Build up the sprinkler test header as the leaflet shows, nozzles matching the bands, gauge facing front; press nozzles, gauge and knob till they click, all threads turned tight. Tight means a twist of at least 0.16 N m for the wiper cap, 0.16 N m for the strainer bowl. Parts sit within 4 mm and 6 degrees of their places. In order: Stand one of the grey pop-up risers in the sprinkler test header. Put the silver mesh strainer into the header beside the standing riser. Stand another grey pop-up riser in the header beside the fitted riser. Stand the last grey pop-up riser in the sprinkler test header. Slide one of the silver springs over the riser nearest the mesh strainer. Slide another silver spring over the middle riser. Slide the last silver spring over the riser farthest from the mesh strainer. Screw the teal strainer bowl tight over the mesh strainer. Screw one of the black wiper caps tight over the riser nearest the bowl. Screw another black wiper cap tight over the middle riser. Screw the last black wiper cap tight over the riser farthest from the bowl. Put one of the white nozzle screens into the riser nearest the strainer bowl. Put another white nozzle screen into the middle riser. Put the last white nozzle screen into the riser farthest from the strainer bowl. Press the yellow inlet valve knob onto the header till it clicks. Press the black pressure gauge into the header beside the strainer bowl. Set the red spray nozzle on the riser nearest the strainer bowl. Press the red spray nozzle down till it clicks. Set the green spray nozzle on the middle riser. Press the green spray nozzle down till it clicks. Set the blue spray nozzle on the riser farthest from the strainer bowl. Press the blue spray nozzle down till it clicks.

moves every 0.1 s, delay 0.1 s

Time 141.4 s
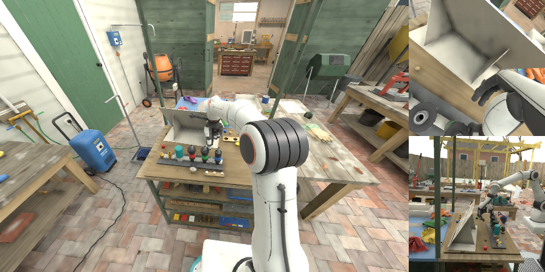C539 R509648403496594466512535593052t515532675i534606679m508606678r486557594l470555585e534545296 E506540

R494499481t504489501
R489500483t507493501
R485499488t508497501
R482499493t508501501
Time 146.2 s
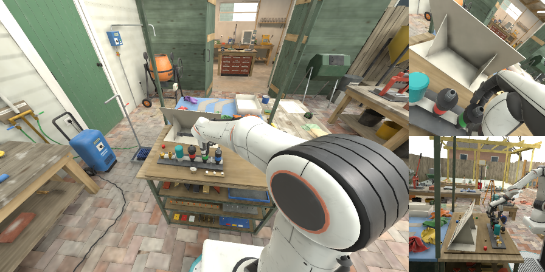C539 R502644391500600502523498597041t519533676i534594678m509596678r486558583l470558575e537535270 E506540

R501499498500518500500t506518496r500502498l500501498
R501499498500514499500
R501499498499510499500
R501499499500497501500t510518497r499501499
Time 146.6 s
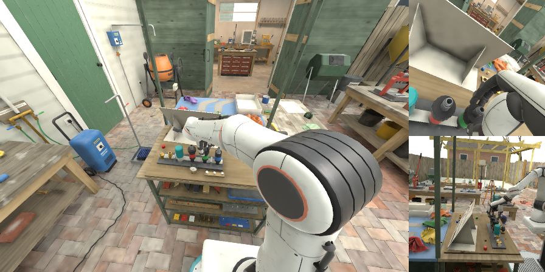C539 R502644391501600502546498589041t516532676i535594678m509596678r486560580l469559572e534536274 E506540

hold
Rt512519497
hold
hold
Rt506511498i498493498m500495498
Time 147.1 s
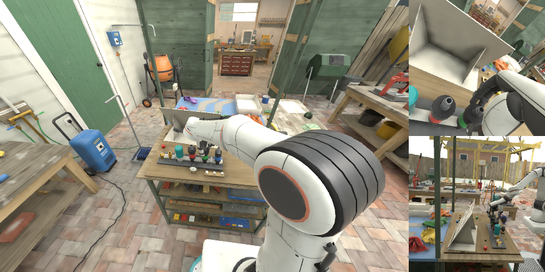C539 R502644391500600502543498590042t517532676i535594679m509596678r485561580l469559572e534535273 E506540

R501498499t501502500i500499500m500499500
Rt500499500i500501500m500501500
R501497499t500498500i500501500m500501500
R500490499t501498500i500502500m500502500
R500482499t501498500i500502500m500502500
R501477498t502494500i499509500m500507500r500499502l501498503
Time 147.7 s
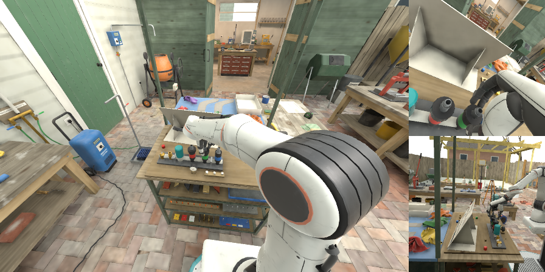C539 R502641391500600502543498590047t517529677i535596679m509598678r485561580l469559572e534535273 E506540

R502476499t502493500i499512499m500510500r500499505l500498505
R502474500t502496500r501496507l501497508
R505474501t502500500r500498509l501498507
R515477506i499501500r500500505l501500504
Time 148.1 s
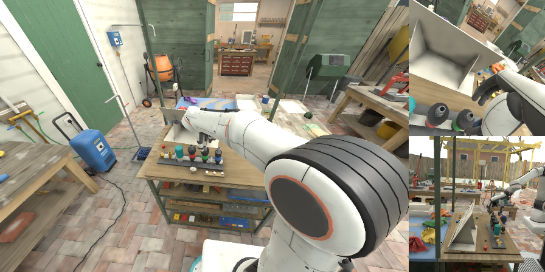C539 R503631391500600502543498590063t520523677i534608678m509608678r486557586l469556579e536534269 E506540

R527481511500501500500r500501505l501500502
R538488517r500500503l501500502
R546494521500501500500l500500502
R550500523r500499502l500500502
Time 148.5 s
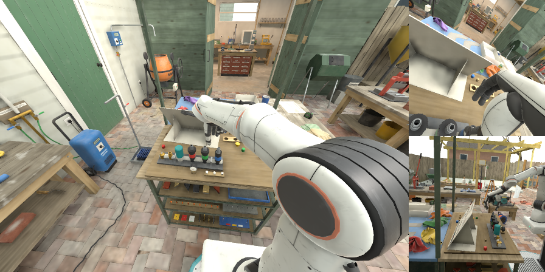C539 R515624397500600502544499590063t521524676i534608678m509609678r486558592l470556583e538534269 E506540

R549504522500501499500
R549506522501502499500r500500501l501499501
R549508523
R549509523501502499500
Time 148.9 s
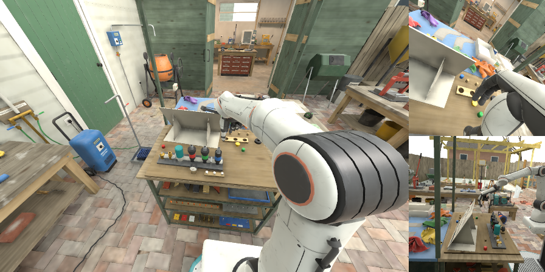C539 R536626407500600501546499589063t521525676i533608678m509609678r486557594l470555584e540535275 E506540

R550511522
R550512522501502499500
R548513522
R548515522501502499500
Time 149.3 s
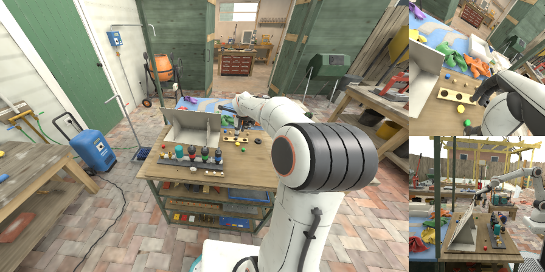C539 R557632418500600500548500588063t521525677i533608678m509609678r486557594l470555585e544538284 E506540

R547515522
R547516522
R546517521502502499500
R546520521
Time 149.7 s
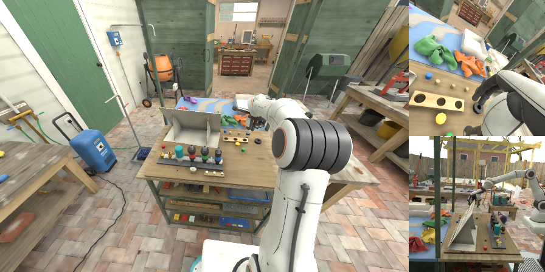C539 R578639428500600500549500587063t521525677i533608678m509609678r486557594l470555585e550544296 E506540

R544522521
R542525519501501499500
R538527517501502499500
R529528513
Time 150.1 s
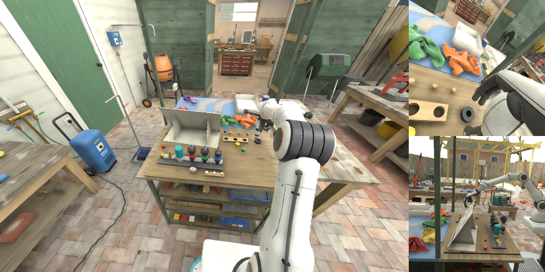C539 R597649437500600500550500586063t521525677i533608678m509609678r486557594l470555585e558553308 E506540

R518525509
R509519505
R503512502
R500505500
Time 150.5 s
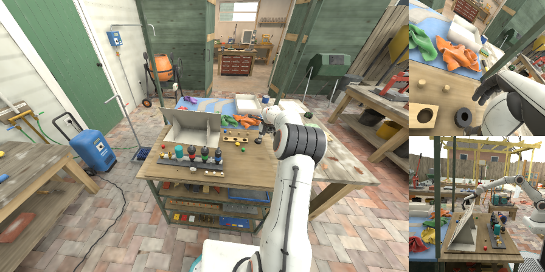C539 R604659440500600501551499586063t521525677i533608678m509609678r486557594l470555585e563561314 E506540

R499501499
hold
hold
hold
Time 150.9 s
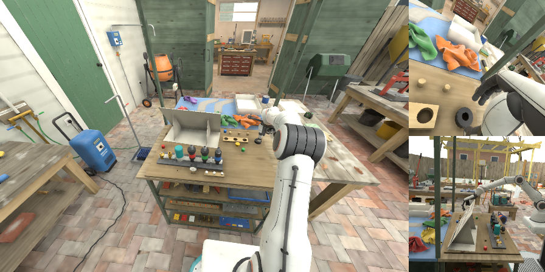C539 R604660440501600501551498586063t521525677i533608678m509609678r486557594l470555585e563561315 E506540

hold
R499499499
R498499499
hold
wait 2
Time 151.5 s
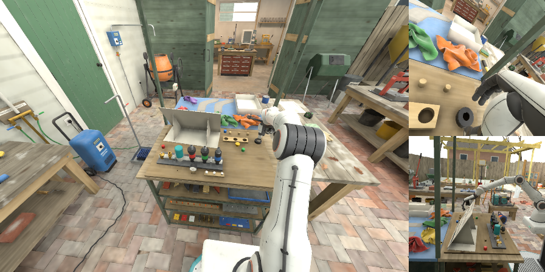C539 R604660440501600501551498586063t521525677i533608678m509609678r486557594l470555585e562561315 E506540

R498505500
R497512500500499500500
R496517500
R498516500
